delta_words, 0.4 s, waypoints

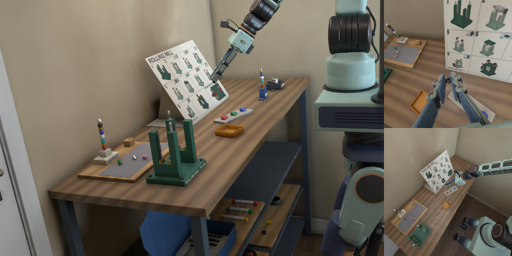R 46 336 1594, -66 75 -5, -7 0 100, 14. Base. Camera 516, -4 31 95, 99 12 0

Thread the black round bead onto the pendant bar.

R right 73 up 3 away 77 cw 13 close 4
